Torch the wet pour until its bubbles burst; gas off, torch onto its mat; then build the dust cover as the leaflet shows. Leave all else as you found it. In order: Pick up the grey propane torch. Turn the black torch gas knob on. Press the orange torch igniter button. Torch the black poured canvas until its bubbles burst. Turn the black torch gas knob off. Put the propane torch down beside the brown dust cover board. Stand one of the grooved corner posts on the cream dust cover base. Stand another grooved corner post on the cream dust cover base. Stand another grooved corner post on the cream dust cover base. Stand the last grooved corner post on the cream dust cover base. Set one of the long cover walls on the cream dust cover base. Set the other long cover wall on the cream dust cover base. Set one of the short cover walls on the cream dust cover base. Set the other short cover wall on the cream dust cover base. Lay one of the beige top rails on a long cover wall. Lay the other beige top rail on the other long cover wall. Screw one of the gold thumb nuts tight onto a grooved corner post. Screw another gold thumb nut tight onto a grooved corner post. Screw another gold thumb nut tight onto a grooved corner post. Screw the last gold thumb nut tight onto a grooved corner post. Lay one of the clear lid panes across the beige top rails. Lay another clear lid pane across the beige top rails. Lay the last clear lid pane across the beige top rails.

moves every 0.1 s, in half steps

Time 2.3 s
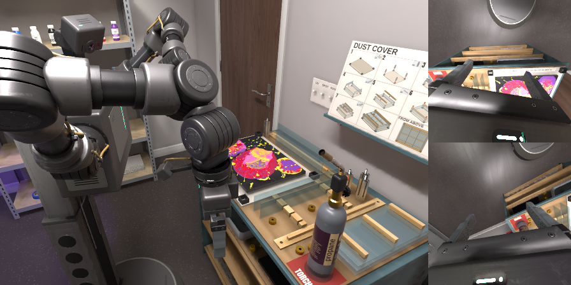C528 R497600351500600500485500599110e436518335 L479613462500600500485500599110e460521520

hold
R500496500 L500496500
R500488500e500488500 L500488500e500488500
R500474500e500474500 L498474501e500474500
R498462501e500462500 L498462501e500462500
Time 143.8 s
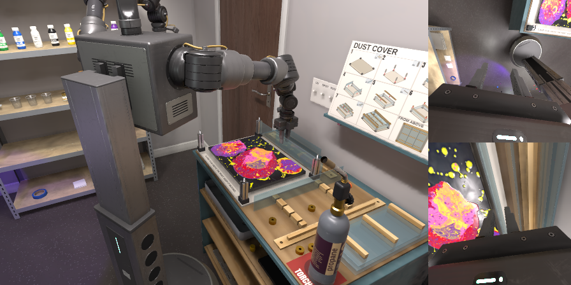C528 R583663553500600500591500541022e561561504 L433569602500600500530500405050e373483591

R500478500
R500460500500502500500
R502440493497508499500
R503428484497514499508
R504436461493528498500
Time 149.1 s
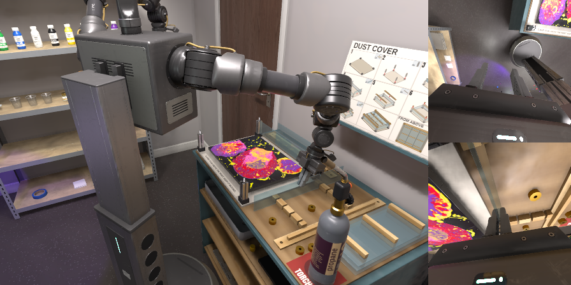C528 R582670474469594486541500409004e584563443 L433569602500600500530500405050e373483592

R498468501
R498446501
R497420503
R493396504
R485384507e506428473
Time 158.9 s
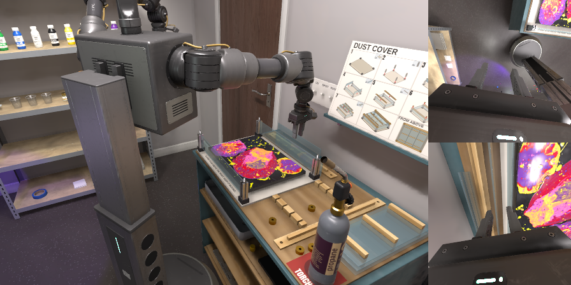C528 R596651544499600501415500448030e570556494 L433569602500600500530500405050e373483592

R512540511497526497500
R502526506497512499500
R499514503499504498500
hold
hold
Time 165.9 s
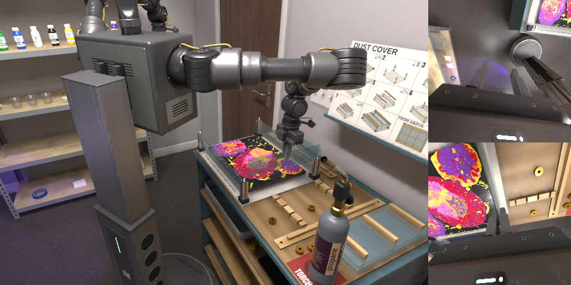C528 R566642483494600497541500409004e586543435 L433569602500600500530500405050e373483592

R497514499504500492500
R496514499504500492500
R496512499502500495500
R497510499501500496500
R497506499501500497500
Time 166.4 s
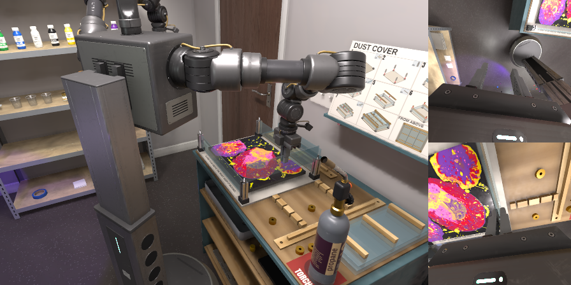C528 R566646483500600499541500409004e586545435 L433569602500600500530500405050e373483592

hold
R499500498
hold
hold
R500506500
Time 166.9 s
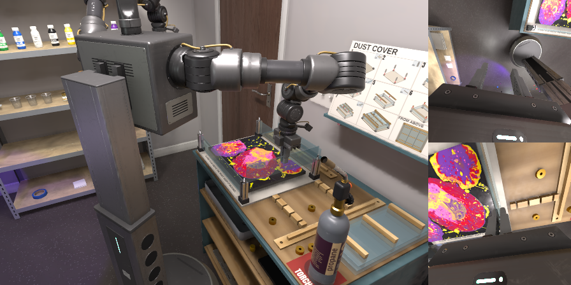C528 R565646482500600500541500409004e586546435 L433569602500600500530500405050e373483592

R498514501
R498530501
R500544500
R499552498e499524515
R499552498e499522515
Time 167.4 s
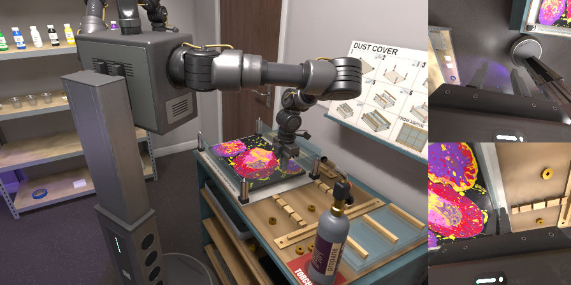C528 R565657482500600500541500409004e586550437 L433569602500600500530500405050e373483592

R497542499
R497530499
R500516500
R500508500500500500518
hold
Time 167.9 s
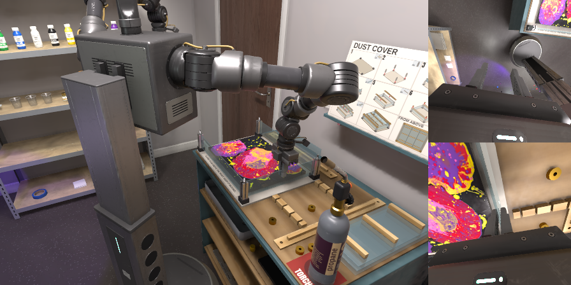C528 R565663482500600500541500409014e586554440 L433569602500600500530500405050e373483592

hold
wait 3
R500498500
R500492500
R500478500501502497500
R500462500501504497500
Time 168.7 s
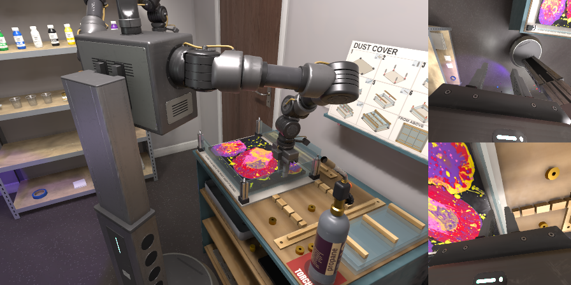C528 R565661482500600500540500409022e586553439 L433569602500600500530500405050e373483592

R500446500501514497500
R500440500501522497500
R500446500501526497500
R500460500499526498500
R501476502499518498500
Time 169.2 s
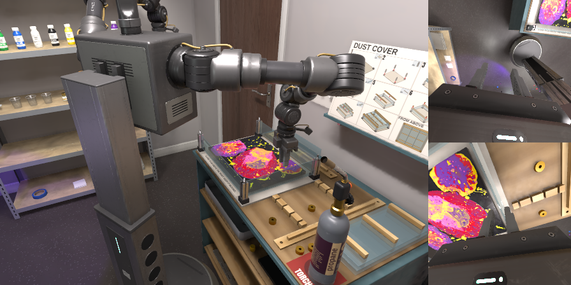C528 R565647482503600501523500403022e586547435 L433569602500600500530500405050e373483592

R501488502499510498500
hold
hold
hold
B500500503
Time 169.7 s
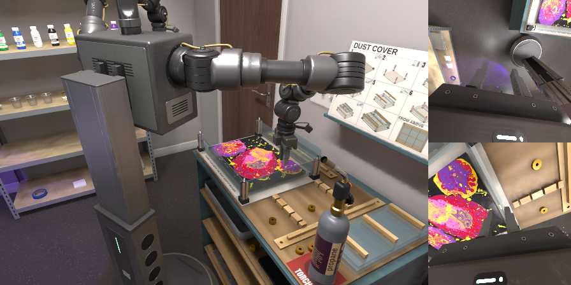C528 R565646483503600500519500402022e586546435 L433569602500600500530500405050e373483592

B500500510
B500500522
L496500501 B500500534
R497498503 B500500545
R497498503 B500500553
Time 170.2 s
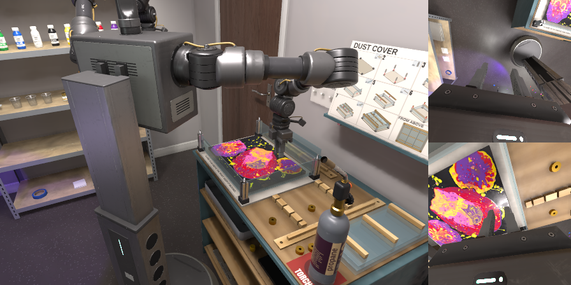C528 R562646498503600501530500405022e589546451 L417569601500600500541500409050e361483586

B500500562
L497500499 B500500569
R498500501 L497500499 B500500573
B500500575
B500500577
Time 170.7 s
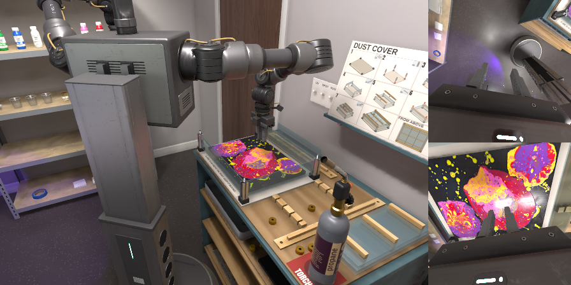C528 R548646534503600502555500416022e587546493 L381569593500600500564500423050e332483564

R500498500 B500500578
B500500574
B500500571
B500500566
B500500558
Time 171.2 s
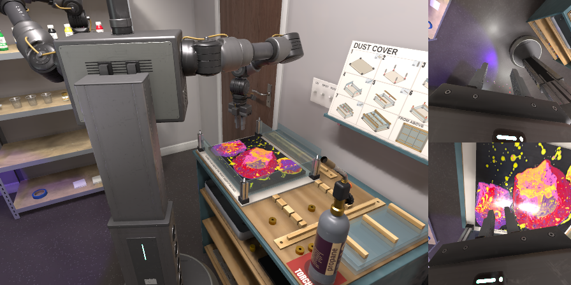C528 R526646563502600502575500434022e573546536 L348569576500600500582500443050e309483533

B500500549
R504500499 B500500539
L504500501 B500500529
B500500517
R503502497 L505498502
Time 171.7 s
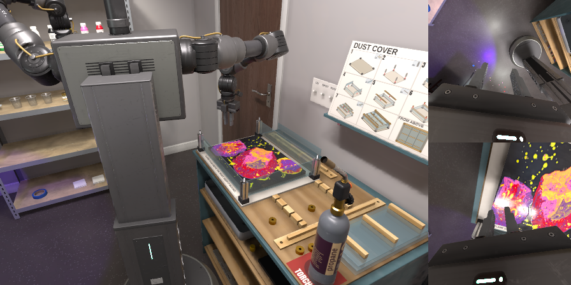C528 R514646574502600503582500443022e563546555 L336569566500600500588500453050e301483517

hold
hold
hold
hold
hold
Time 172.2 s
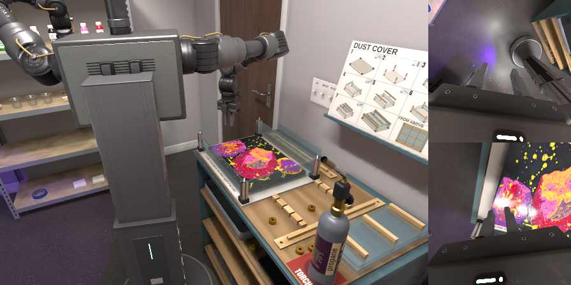C528 R515646573502600503582500443022e563546554 L337569566500600500588500453050e301483517

R502500499500502500500
R511500501500506500500
R530498502502518499500
R552496503505532496500
R577494503506548494500
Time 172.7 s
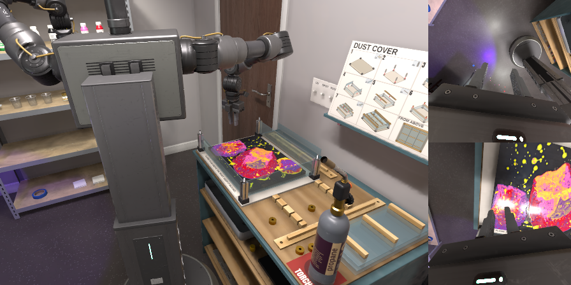C528 R523645574504600504571500430022e566546550 L337569566500600500588500453050e301483517

R597492505506562492500
R609492505506568492500
R611494504505572490500
R611494504502572489500
R609496505502572489508
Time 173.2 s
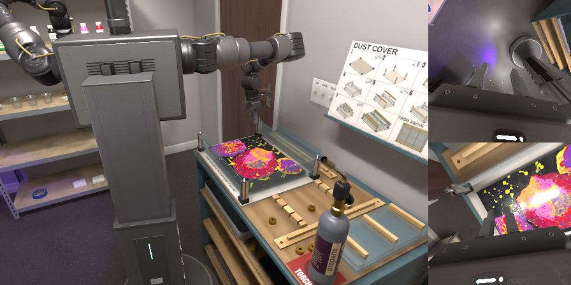C528 R551644575515599502515499401022e575545536 L337569566500600500588500453050e301483517

R609502503501570489500e511494482
R609510503500570487500
R608520506498570488500
R605528504496572489500
R605530504494572489500
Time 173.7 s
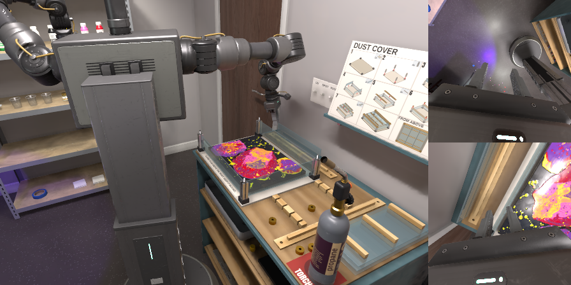C528 R580648576521597487451499413030e575546536 L337569566500600500588500453050e301483517

R603532505494570489500
R594532504495568491500
R585532501493566492500e445544576
R565526499494554494500
R544518504494540496500
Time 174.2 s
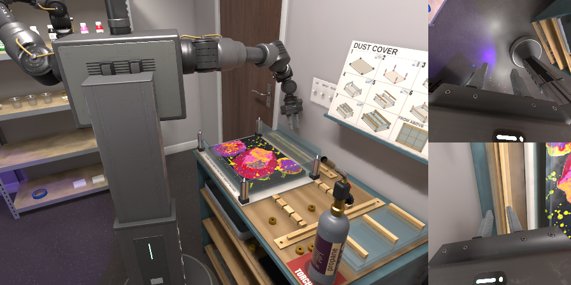C528 R602656576515594471412500453030e564556552 L337569566500600500588500453050e301483517

R522510501497524497500
R510504503499510498500
hold
hold
hold
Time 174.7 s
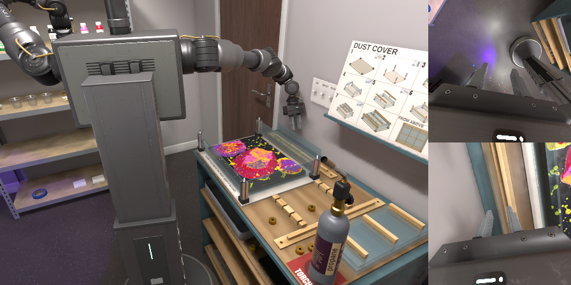C528 R604657577514594468408500460030e556564558 L337569566500600500588500453050e301483517

hold
hold
R501506497
R504516494
R508534487
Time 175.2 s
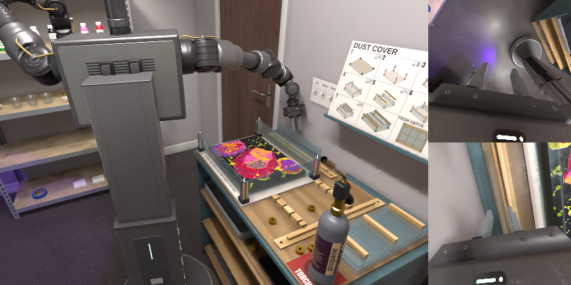C528 R605659576514594468408500460030e556566558 L337569566500600500588500453050e301483517

R509548484
R509550484
R506544487
R505528490
R502514495
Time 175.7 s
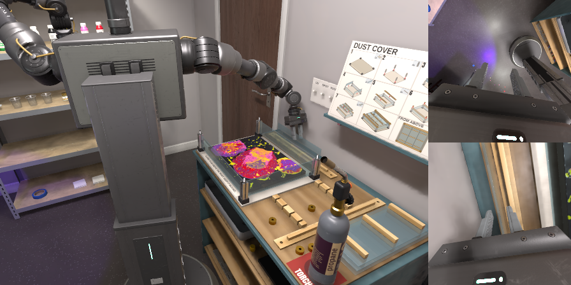C528 R606670573514594468408500460030e551577557 L337569566500600500588500453050e301483517

hold
hold
hold
R500500500500500500470
hold
hold
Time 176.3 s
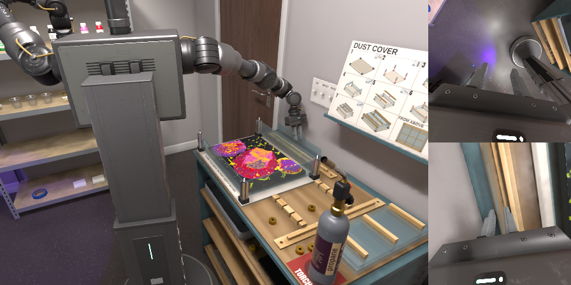C528 R607670572514594468408500460011e551578556 L337569566500600500588500453050e301483517

hold
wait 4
R500498500
R500494500
R498484501
R498470501
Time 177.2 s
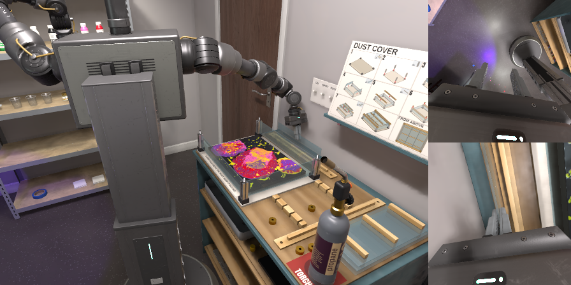C528 R606669573514594469408500460004e552576557 L337569566500600500588500453050e301483517

R496448506e534434495
R490428514e540416493
R481410525e532414495
R470402536500500500500e521422499
R451406548500496500500
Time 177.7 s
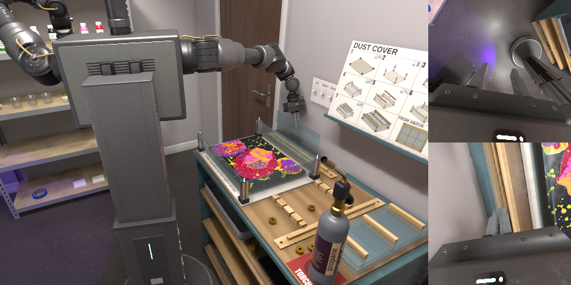C528 R603650578514594469408500460004e560557556 L337569566500600500588500453050e301483517

R435416552500492500500
R419434547500480500500
R406454534501466502500e515444489
R396472518501452504500e519452481
R386482505501440504500e518464479
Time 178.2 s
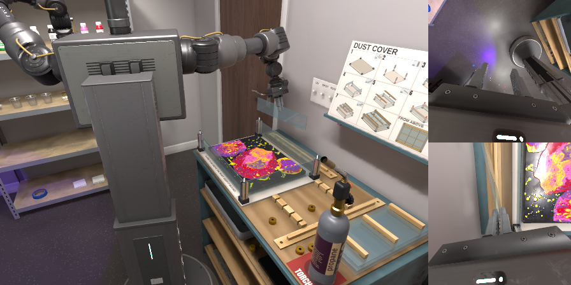C528 R581634588521594474421500439004e564541553 L337569566500600500588500453050e301483517

R379488499501432504500
R379490497501432504500e498478501
R377494498501430504500e486478515
R377494498499430504500e477480527
R375492498499430504500e468484536
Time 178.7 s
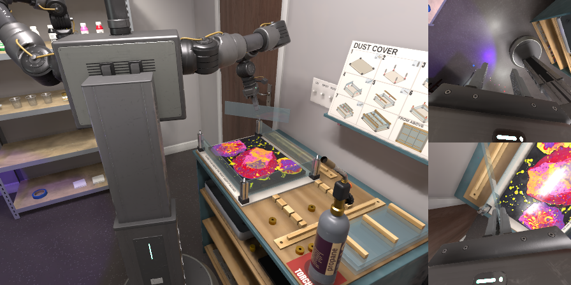C528 R550632588530595492472501404004e562535555 L337569566500600500588500453050e301483517

R376494496498430505500e458488544
R387498496498432505500e459492541
R401500500498436505500e459494539
R429506501499448504500
R456510502499462503500
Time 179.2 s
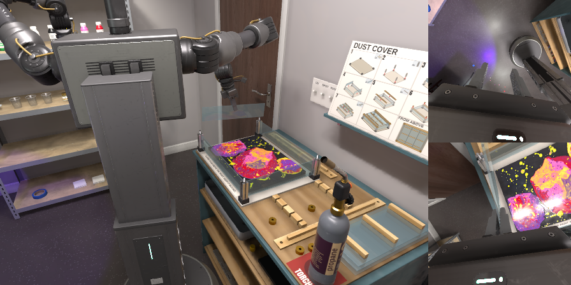C528 R522631588527596508531500405004e552533565 L337569566500600500588500453050e301483517

R480510503499478503500
R494506502501490502500
hold
R501500497500500500500
hold
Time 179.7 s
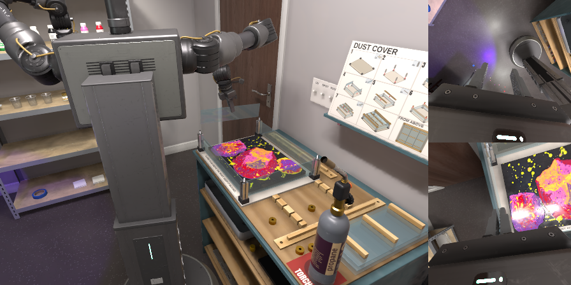C528 R520633588524596511541500409004e551535565 L337569566500600500588500453050e301483517

R500498500
hold
hold
hold
R500506500
R499514503
